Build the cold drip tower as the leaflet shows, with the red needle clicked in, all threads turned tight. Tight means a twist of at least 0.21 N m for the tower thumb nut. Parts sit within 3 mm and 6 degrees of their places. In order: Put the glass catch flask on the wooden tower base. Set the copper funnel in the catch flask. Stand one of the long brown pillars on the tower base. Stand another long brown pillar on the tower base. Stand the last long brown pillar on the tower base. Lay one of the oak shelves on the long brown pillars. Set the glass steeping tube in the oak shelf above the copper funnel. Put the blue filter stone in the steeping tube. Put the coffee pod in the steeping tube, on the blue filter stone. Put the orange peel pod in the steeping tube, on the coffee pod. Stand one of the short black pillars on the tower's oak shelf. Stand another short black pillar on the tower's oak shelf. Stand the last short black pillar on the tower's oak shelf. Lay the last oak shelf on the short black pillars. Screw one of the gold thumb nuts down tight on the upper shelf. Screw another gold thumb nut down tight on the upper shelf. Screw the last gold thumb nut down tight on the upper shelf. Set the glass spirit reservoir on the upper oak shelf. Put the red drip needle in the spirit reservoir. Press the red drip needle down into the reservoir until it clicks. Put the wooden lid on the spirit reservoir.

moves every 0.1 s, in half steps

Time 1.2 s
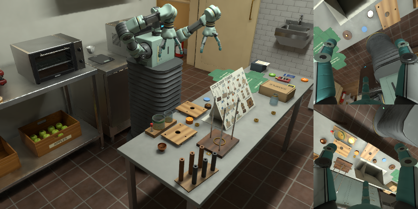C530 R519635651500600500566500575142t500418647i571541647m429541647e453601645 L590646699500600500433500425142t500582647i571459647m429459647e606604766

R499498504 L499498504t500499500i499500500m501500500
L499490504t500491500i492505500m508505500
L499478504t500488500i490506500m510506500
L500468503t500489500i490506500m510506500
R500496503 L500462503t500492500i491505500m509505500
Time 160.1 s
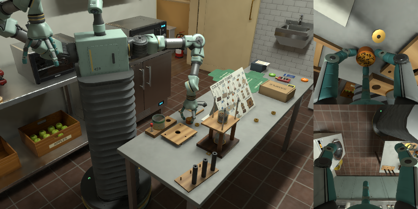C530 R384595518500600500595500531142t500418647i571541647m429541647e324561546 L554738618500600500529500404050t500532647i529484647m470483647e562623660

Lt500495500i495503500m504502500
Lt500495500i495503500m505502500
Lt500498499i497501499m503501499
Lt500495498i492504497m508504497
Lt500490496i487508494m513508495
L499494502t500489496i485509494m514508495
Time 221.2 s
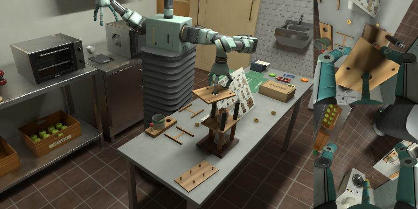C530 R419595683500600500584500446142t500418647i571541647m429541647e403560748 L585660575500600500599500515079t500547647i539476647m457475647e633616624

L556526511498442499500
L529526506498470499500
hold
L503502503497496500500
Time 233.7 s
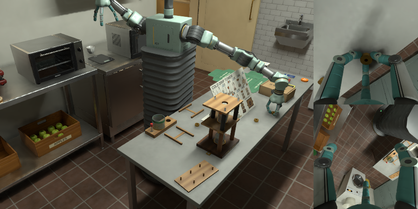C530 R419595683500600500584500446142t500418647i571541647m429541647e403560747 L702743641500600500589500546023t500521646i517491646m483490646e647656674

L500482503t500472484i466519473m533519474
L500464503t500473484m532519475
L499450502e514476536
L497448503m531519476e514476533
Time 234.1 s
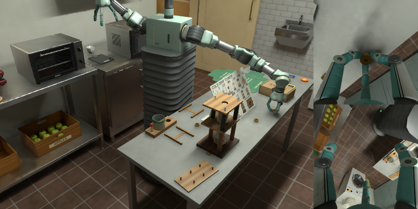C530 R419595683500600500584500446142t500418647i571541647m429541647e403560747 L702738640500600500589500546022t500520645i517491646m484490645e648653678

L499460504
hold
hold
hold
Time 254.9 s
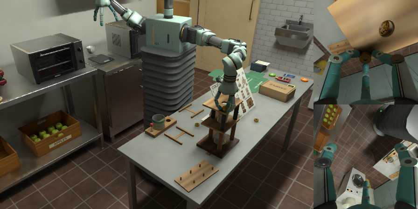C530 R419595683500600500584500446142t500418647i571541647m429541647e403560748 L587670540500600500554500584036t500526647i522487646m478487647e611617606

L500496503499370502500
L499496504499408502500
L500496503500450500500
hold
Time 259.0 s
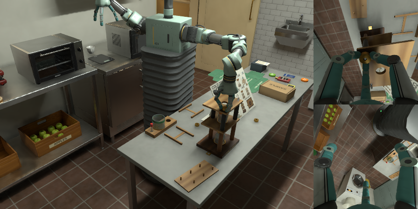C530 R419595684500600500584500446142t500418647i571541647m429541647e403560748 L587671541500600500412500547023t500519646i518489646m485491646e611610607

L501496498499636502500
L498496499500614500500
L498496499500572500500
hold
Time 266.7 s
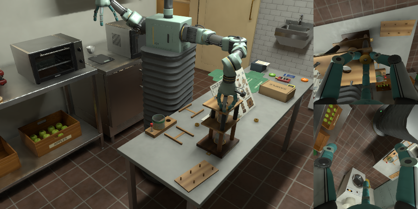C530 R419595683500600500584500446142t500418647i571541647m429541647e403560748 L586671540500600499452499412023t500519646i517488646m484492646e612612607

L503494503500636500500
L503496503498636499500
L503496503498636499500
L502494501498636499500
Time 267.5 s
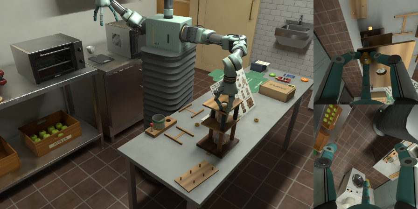C530 R419595683500600500584500446142t500418647i571541647m429541647e403560748 L587671540500600500412500548023t500520646i517489646m484492645e611610607

L500494500498628499500
L500494500498592499500
L499494502500550500500
hold
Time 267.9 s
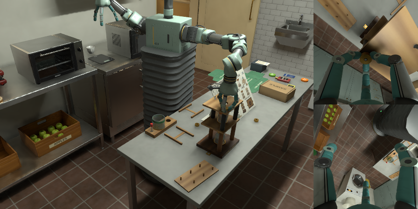C530 R419595683500600500584500446142t500418647i571541647m429541647e403560748 L587671540500600500453500588023t500520646i517489646m484492645e611609607

L500494503
hold
Lt499478488m527512482
Lt500488495i486510493m515507493
L499494502500496500500t500500499i499500500m501500500
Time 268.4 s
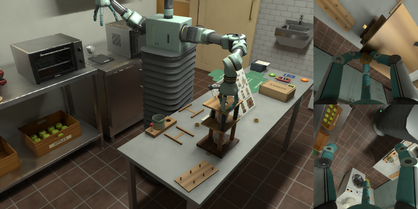C530 R419595683500600500584500446142t500418647i571541647m429541647e403560748 L587671540500600500455500589023t500521646i518489646m484492646e611609607

L499494502500484500500t500501500i501499500m499499500
L500496503500462500500t500502500i502499500m498498500
L499496504500434500500t500502499i502499499m498498499
L499498504500402500500
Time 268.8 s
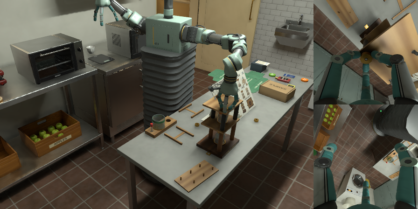C530 R419595683500600500584500446142t500418647i571541647m429541647e403560748 L587671540500600500435500576030t500524646i520488646m481490646e610609607

L499498504500380500500
L499496504498368499500m499500500
L499496504498364499500t500501501i501500501m498498501
L499496504500364500500m498498501
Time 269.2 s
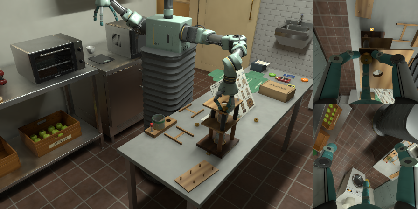C530 R419595683500600500584500446142t500418647i571541647m429541647e403560748 L587671540500600500401500511032t500525646i521487646m480489646e611610607

L499496504499364502500i501500501
L499496504499362502500i501500500m498499500
L499496504500362500500
L499496504500362500500
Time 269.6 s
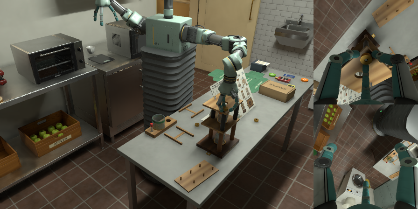C530 R419595683500600500584500446142t500418647i571541647m429541647e403560748 L587671540500600500423500437035t500525646i522487646m478487646e611612607

L497496503500364500500
L497498503500364500500
L497496503500362500500t500501500
L500496503500362500500e491500495
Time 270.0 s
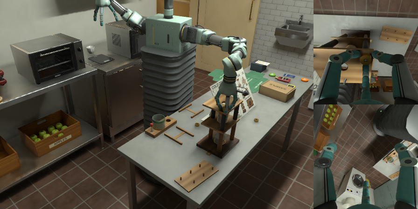C530 R419595683500600500584500446142t500418647i571541647m429541647e403560748 L586671540500600500491500400035t500526646i522487646m478487646e611613607

L500496503500362500500
L500496503498364499500
L499496504500364500500
L499496504500364500500
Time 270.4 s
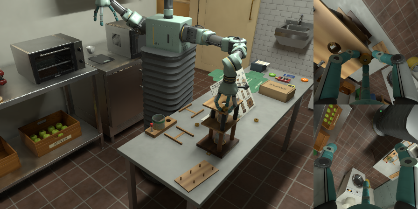C530 R419595683500600500584500446142t500418647i571541647m429541647e403560748 L586671540500600500564500423036t500526646i522487646m478487646e611613607

L500496503499362502500
L500496503499362502500
L499496504500362500500
L499496504500364500500
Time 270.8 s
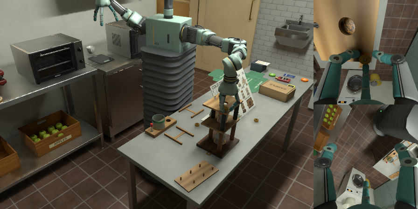C530 R419595683500600500584500446142t500418647i571541647m429541647e403560748 L587671540500600500600500492036t500526646i522487646m478487646e611615607

L499496504500364500500
L499498504500362500500
L500496503500362500500
L500498503500362500500
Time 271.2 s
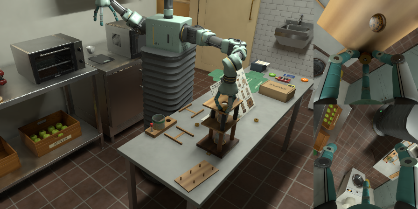C530 R419595683500600500584500446142t500418647i571541647m429541647e403560748 L587671540500600500576500565036t500526646i522487646m478487646e611617606

L499496504500364500500
L499496504498364499500
L499496504497386500500
L499496504499428502500
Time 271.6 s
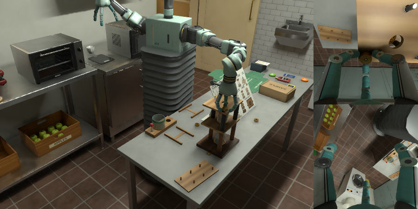C530 R419595683500600500584500446142t500418647i571541647m429541647e403560748 L587671540500600500513500599036t500526646i522487646m478487646e611618606

hold
L500496503500490500500
hold
hold
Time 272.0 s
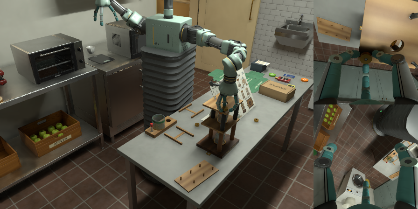C530 R419595683500600500584500446142t500418647i571541647m429541647e403560748 L587671540500600500505500600036t500526646i522487646m478487646e611619606

L499496504500502500500t500497500i497502500m503501500
L499496504500506500500t500496500i496502500m503502500
L499496504500510500500t500496500i496502500m503502500
L499496504500516500500t500496500i496502500m503502500
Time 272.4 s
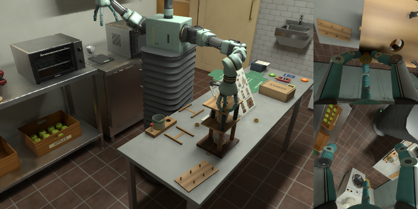C530 R419595683500600500584500446142t500418647i571541647m429541647e403560748 L587671540500600500509500600029t500523646i519489647m481489646e611619606

L500496503500532500500t500498500i501500500m503502500
L500498503500554500500t500501500i501500500m503502500
L500498503500584500500m504502500
L500496503500608500500t500491497i488507495m509504496
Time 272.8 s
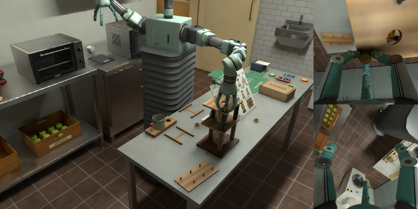C530 R419595683500600500584500446142t500418647i571541647m429541647e403560748 L587671540500600500542500591028t500523646i520488647m483491647e611618606

L497496503500624500500t500483493i480512489m518509490
L499496504500630500500t500485494
L499496504500634500500t500484493i480515488m519510489
L499496504500634500500m519510488
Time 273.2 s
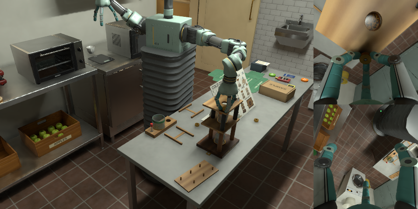C530 R419595683500600500584500446142t500418647i571541647m429541647e403560748 L586671540500600500592500538023t500520646i517488646m484492646e611617606

L499496504500634500500
L499496504500634500500m520509488
L499496504500634500500
L500496503500634500500
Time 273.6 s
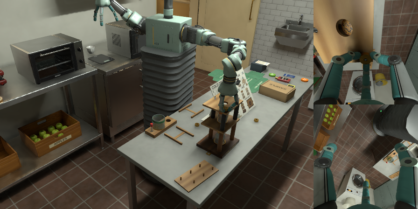C530 R419595683500600500584500446142t500418647i571541647m429541647e403560748 L586671540500600500593500463023t500520646i517488646m484492646e610615606

L502496504500636500500e493486496
L502496504500636500500
L502496504499634502500t500483491i478517485m523510486
L502496504499626502500t500480490i475519483m526512484
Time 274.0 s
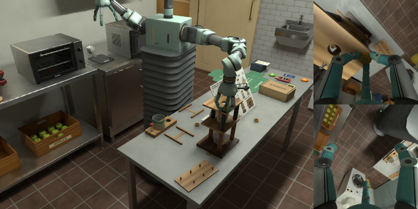C530 R419595683500600500584500446142t500418647i571541647m429541647e403560748 L586671540500600500540500409023t500519646i517488646m483492646e610613606

L502496504500592500500t500479489i473520481m527513482
hold
Li474520481
Lt500479488
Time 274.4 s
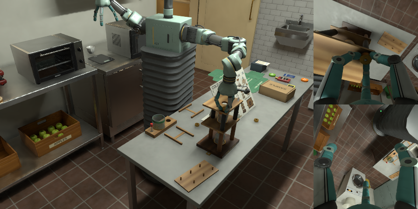C530 R419595683500600500584500446142t500418647i571541647m429541647e403560748 L586671540500600501511500401023t500519646i516488646m483492646e611613606

hold
hold
L500494503500522500500t500470480i464526467m538518468
L500494503500548500500t500464474i459529457m543521458
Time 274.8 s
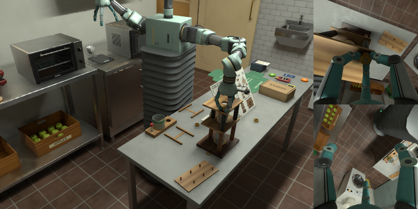C530 R419595683500600500584500446142t500418647i571541647m429541647e403560748 L586672540500600501504501400022t500519645i516488646m484492645e611613606

L502494504500584500500i459529456m543521457
L502494504499610502500
L502494504499630502500
L502494504500630500500
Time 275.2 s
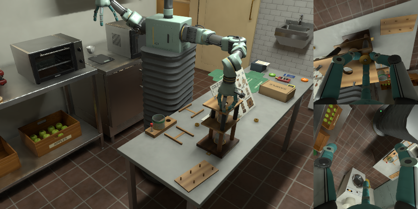C530 R419595683500600500584500446142t500418647i571541647m429541647e403560748 L586672540500600500445500417022t500518645i516488646m484492645e611612607

L502494504498596499500
hold
hold
hold
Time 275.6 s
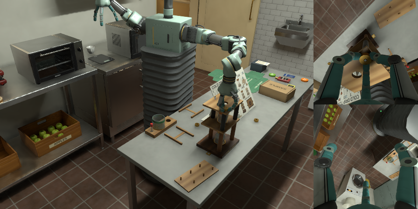C530 R419595683500600500584500446142t500418647i571541647m429541647e403560748 L586672540501600500421501438022t500518645i515488646m483492645e611611607

hold
hold
L502494501500532500500
L502494501500566500500
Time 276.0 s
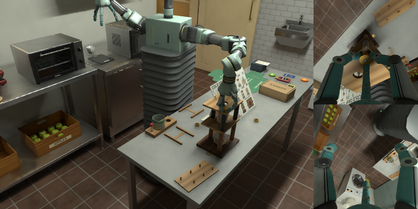C530 R419595683500600500584500446142t500418647i571541647m429541647e403560748 L586672540501600500416501446022t500518645i515487646m483492645e611611607

L502494501500590500500t499464474i460530456m544520457
L502494501500594500500
L502494501500570500500
hold
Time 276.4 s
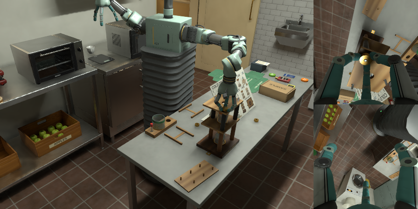C530 R419595683500600500584500446142t500418647i571541647m429541647e403560748 L586672540501600500401501489022t500518645i513486645m482494645e611611607

Lt499464474i462532457m546518457
hold
Lt499464474i463533457m546516458
hold
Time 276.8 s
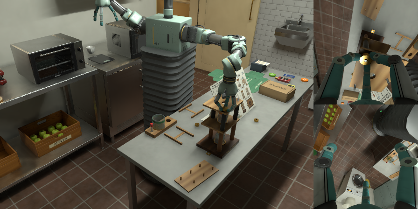C530 R419595683500600500584500446142t500418647i571541647m429541647e403560748 L586672540500600500400500493022t500519645i513486645m482494645e611611607

L502494504500516500500
L502494504500542500500t499464474i464533457m547516457
L500494503500568500500t499464474
L500494503500582500500t499464474
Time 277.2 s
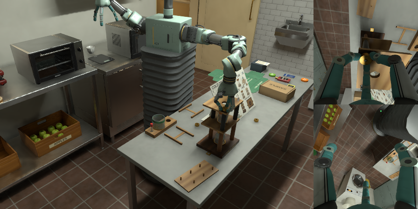C530 R419595683500600500584500446142t500418647i571541647m429541647e403560748 L586672540500600500401500517022t500519645i514487645m483493645e611610607

L500494503498574499500t499464474i463533457
L502494501497548500500t498464474
Lt498464474
L502492501500508500500t498464474i464534457
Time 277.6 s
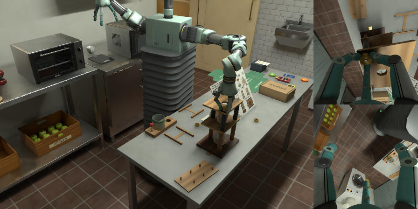C530 R419595683500600500584500446142t500418647i571541647m429541647e403560748 L586672540500600500409500542022t500519645i513487645m482494645e611610607

Lt498464474m547515457
Lt498464474
Lt498464474i464535457m548514457
L500494503497506500500t498464474i465535457
L500494503497526500500t498464474
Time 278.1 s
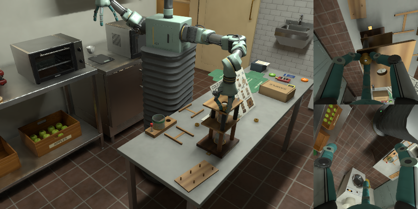C530 R419595683500600500584500446142t500418647i571541647m429541647e403560748 L586672540500600500410500543021t500519645i514487645m482494645e611610607

L502494501500544500500t498464474
L502494501500540500500t498464474
L502494501500526500500t498464474
Lt498464474i464535457
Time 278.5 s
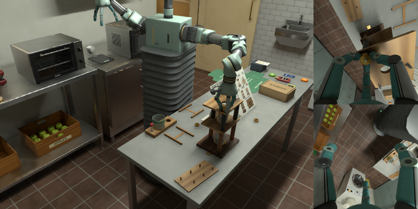C530 R419595683500600500584500446142t500418647i571541647m429541647e403560748 L586672540500600500419500559021t500519645i514487645m483493645e611610607

Lt498464473m548514456
Lt498464473
Lt498464473i465536456m548513456
Lt499480489i476523480m532509480
L502492501t500499500i499500500m501500500
Lt500501500i501499500m499499500
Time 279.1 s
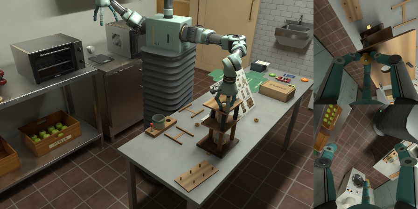C530 R419595683500600500584500446142t500418647i571541647m429541647e403560748 L586671540500600500420500560025t500521646i514486646m480494646e611610607

Lt500502500i503499500m499497500
Lt500502499i504499500m499497500
Lt500507499i509497500m494494500
Lt500516500i515495501m487490500
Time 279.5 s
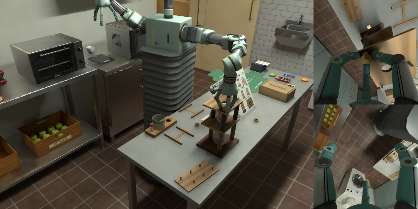C530 R419595683500600500584500446142t500418647i571541647m429541647e403560748 L587671540500600500421500561037t500527645i520484646m476489646e611610607

Lt500514501i513496501m489491501
Lt500507501i509498501
Lm498497500
Li502500500
hold
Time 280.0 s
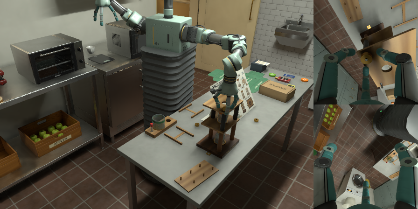C530 R419595683500600500584500446142t500418647i571541647m429541647e403560748 L587671540500600500421500561058t500537646i531481647m468482646e611610607

L499486504
L499466504
L499448504i501500500
L499438504
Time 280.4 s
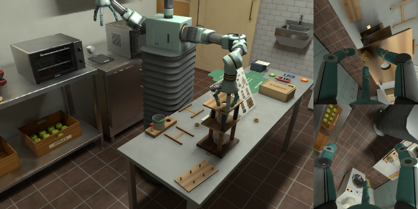C530 R419595683500600500584500446142t500418647i571541647m429541647e403560748 L587667540500600500421500561058t500537647i532481647m468481646e610608607

L499446504
L499466504
L499484504
hold
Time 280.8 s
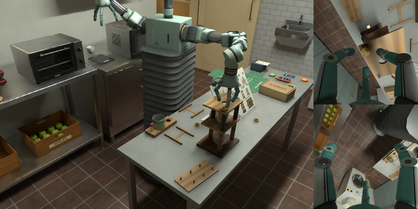C530 R419595683500600500584500446142t500418647i571541647m429541647e403560748 L587661540500600500421500561059t500537647i533481647m468481646e610605607

hold
B500500501
B501499506
B502497517
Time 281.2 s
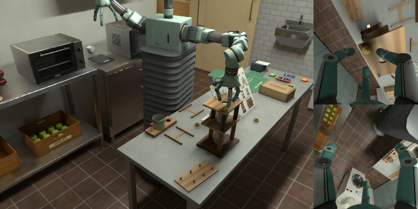C530 R419595682500600500585500447142t500418647i571541647m429541647e402560747 L588661541500600500420500560059t500537647i533481647m468481646e610605607

B503494529
B505492541
B507491551
B508489559
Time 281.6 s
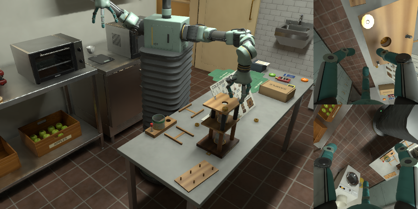C530 R421595668500600500591500458142t500418647i571541647m429541647e397560733 L608661551500600500413500549059t500537647i533481647m468481646e619605618

B508488566
B509487572
B510486576
B510486578
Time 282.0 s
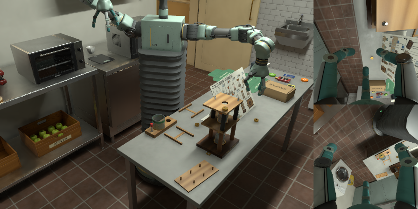C530 R429595646500600500598500479142t500418647i571541647m429541647e391560705 L636661573500600500404500529059t500537647i533481647m468481646e633605640

B510486577
B510487574
B509487570
B508488564
